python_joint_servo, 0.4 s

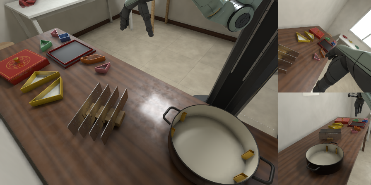R joints 17 11 119 -23 -98 31, 557 -207 312, 3 -1 -100, 55 -83 2, 115, tips 19 -13 148, 27 125 149, 5 126 150, -16 126 145. Torso joints 788. Base. Camera 819 353 596, -28 -60 -75, -89 45 -3
arm.servo_j([0.289, 0.191, 2.078, -0.398, -1.704, 0.536])
arm.gripper.move(0.115)
arm.move_thumb(0.019, -0.013, 0.148)
arm.move_index(0.027, 0.125, 0.149)
arm.move_middle(0.005, 0.126, 0.150)
arm.move_ring(-0.016, 0.126, 0.145)
torso.move(0.788)
base.move(0.000, 0.000, 0.000)

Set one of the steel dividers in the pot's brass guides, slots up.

arm.servo_j([0.289, 0.195, 2.080, -0.398, -1.711, 0.533])
torso.move(0.779)
